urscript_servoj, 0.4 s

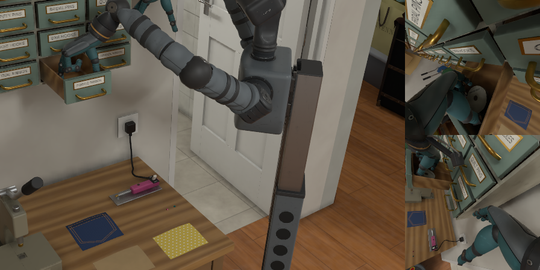R joints 150 5 -93 69 -68 97 -115, 380 50 594, 0 0 -100, 100 0 0, 96, tips 15 -12 123, 21 106 124, 4 106 125, -13 107 122, -28 104 102. L joints -43 138 68 68 94 -84 29, 532 296 515, -2 9 -100, -98 -18 0, 53, tips 15 0 125, 15 -93 126, 6 -44 74, -10 -40 66, -22 -39 60. Torso joints 789. Camera 58 1615 1174, 8 -86 -51, -99 -14 7
servoj([2.6264, 0.0861, -1.6317, 1.2080, -1.1795, 1.6901, -2.0089]) # right
rq_move(0) # right
set_thumb([0.015, -0.012, 0.123]) # right
set_index([0.021, 0.106, 0.124]) # right
set_middle([0.004, 0.106, 0.125]) # right
set_ring([-0.013, 0.107, 0.122]) # right
set_little([-0.028, 0.104, 0.102]) # right
servoj([-0.7423, 2.4034, 1.1952, 1.1818, 1.6353, -1.4747, 0.5074]) # left
rq_move(114) # left
set_thumb([0.015, 0.000, 0.125]) # left
set_index([0.015, -0.093, 0.126]) # left
set_middle([0.006, -0.044, 0.074]) # left
set_ring([-0.010, -0.040, 0.066]) # left
set_little([-0.022, -0.039, 0.060]) # left
set_torso([0.789])

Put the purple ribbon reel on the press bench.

servoj([-0.7491, 2.3766, 1.1841, 1.2331, 1.6260, -1.4531, 0.5342]) # left
rq_move(115) # left
